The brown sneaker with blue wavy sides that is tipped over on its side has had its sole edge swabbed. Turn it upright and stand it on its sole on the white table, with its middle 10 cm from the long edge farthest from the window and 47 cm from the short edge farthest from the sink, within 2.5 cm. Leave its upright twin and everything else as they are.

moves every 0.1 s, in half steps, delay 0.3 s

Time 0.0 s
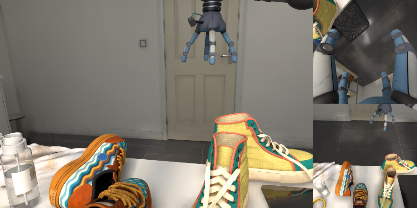C513 R545510442497600504511497599150t500414647i586500647m500586647r414500647e595468398

hold
B501498503
B505492511
B510484521
B515476532
B519469542
B524462550
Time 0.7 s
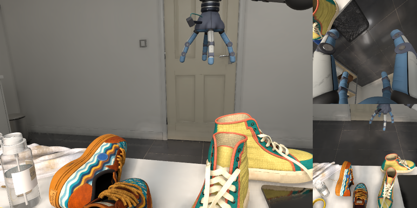C513 R542510443497600504507496600150t500414647i586500647m500586647r414500647e593468400

B528457558
B532452565
B534449570
B536446574
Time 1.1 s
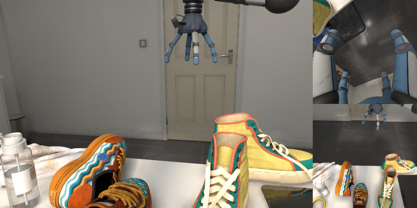C513 R525510447496600503493496600150t500414647i586500647m500586647r414500647e582468413

B538444577
B539444578
B538444577
B537446575
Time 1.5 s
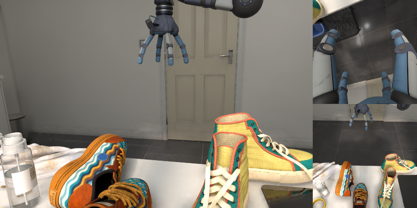C513 R499510449496600503470496595150t500414647i586500647m500586647r414500647e562468428

B535448571
B532451567
B529456561
B525461553
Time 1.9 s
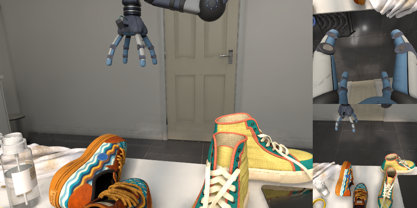C513 R473510444495600501449496586150t500414647i586500647m500586647r414500647e539468438

B521467544
B517474535
B512481526
B506489515
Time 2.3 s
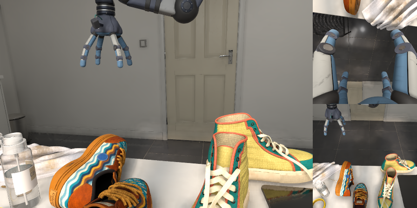C513 R455510437495600501436496577150t500414647i586500647m500586647r414500647e521468442

hold
hold
hold
hold
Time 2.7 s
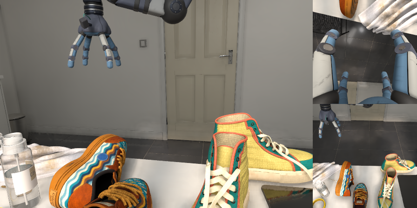C513 R449510434495600500432496573150t500414647i586500647m500586647r414500647e515468443

hold
R500502500
R500512500e500512500
R500530500e500530500
R500544500e500542500
R500546500e502544500
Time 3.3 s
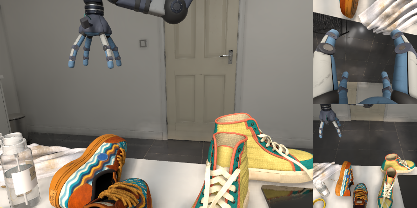C513 R450510434495600500432496573150t500414647i586500647m500586647r414500647e516469443

R500542500e502542500
R500534500e498540500
R500518500e498526500
hold
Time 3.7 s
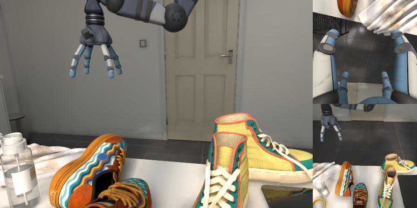C513 R450520434495600500432497573150t500414647i586500647m500586647r414500647e516479443

hold
hold
hold
R512522479498484511500
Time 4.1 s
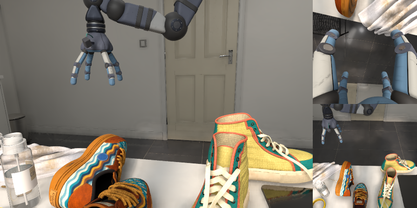C513 R450523434495600500432496573150t500414647i586500647m500586647r414500647e516482443

R525544456498468521500
R537554443497460525500
R532554440498456529500
R536556437498454529500
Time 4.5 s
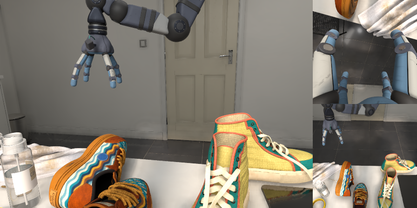C513 R452528430488599498424492565150t500414647i586500647m500586647r414500647e523485442

R537554433498452529500
R538550431502452528500
R539546424503452526500
R536536419511454522500
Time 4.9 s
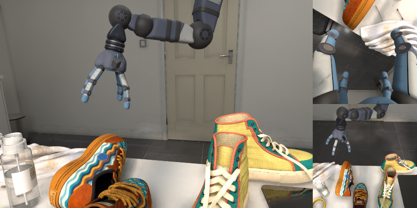C513 R459539416469595490410475536150t500414647i586500647m500586647r414500647e541491443

R528524420516456519500
R522514420521462514500
R514506423526466509500
R510498414532466507500
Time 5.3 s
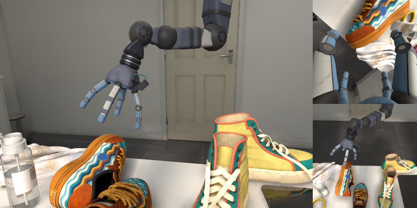C513 R466547399459590484409458501150t500414647i586500647m500586647r414500647e549492442

R508494410538466506500
R506490413540470504500
R505488425537474502500
R505492454525484501500
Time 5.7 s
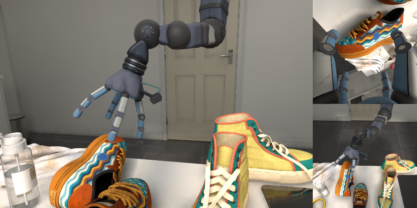C513 R469548381456590494416456467150t500414647i586500647m500586647r414500647e541488425

hold
R500500502502500500500
hold
hold
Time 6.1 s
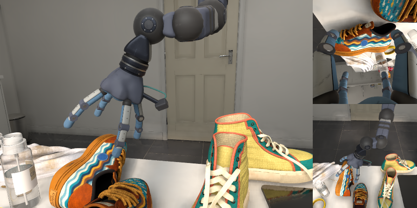C513 R469546370455589505422463449150t500414647i586500647m500586647r414500647e537480409

R489530504
R479560508
R478568511
R482560504
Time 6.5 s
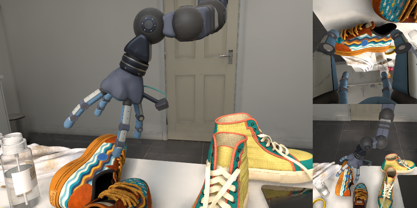C513 R468548371455589505422463449150t500414647i586500647m500586647r414500647e537481410

R484548501498500500500
R486538501
R488530501
R490522500
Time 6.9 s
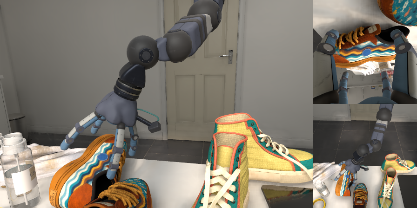C513 R464561372455589506422463450150t500414647i586500647m500586647r414500647e533480410

hold
R498502500
hold
hold
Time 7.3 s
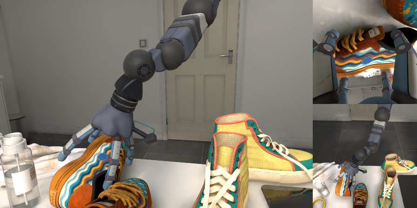C513 R462566372455589505422463450150t500414647i586500647m500586647r414500647e530477408

Rt500502500i498500500m500499500r502500500
Rt500505500i495500500m500495500r505500500
hold
Rt500504500i496500500m500496500r504500500
Rt500503500i496500500m500496500r504500500
Rt500503500i496500500m500496500r504500500
Rt500502500i496500500m500496500r504500500
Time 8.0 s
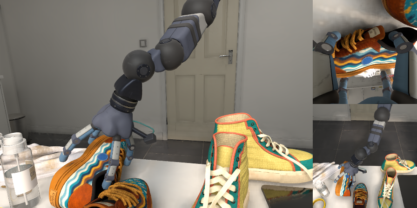C513 R462566373455589505422463450144t500420647i579500647m500580647r421500647e530478408

Rt500498500i496500500m500496500r504500500
Ri496500500m500496500r504500500
Ri496500499m500496499r504500499
Ri496500499m500496499r504500499
Ri496500500m500496500r504500500
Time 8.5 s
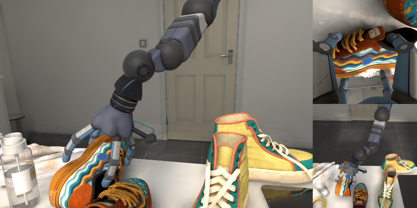C513 R462566373455589505422463450139t500419647i573500647m500574647r427500647e530478408

Ri495500500m500495500r505500500
Ri494500500m500494500r506500500
hold
Ri495500500m500500501r499500500
Ri494500500m500501500r498500500
hold
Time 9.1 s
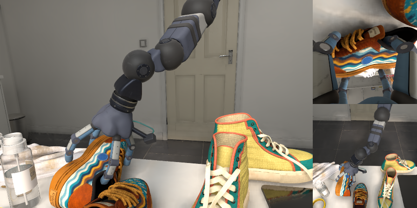C513 R462566372455589505422463450133t500418647i565500646m500567646r434500646e530478408

Ri494500500
Ri494500500
Rt500503500i499500500m500498500r502500500
Rt500520502i482500499m500480501r520500501
Rt500533501i465500494m501461497r539500497
Rt500541499i452500487m501449491r551499491
R500498498
